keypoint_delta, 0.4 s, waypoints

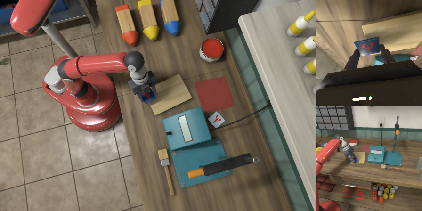R -56 943 269, 18 92 -34, 88 0 47, 59. Camera 1866, -1 97 23, 100 1 0

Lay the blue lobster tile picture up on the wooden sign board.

R553510498503500505487501490
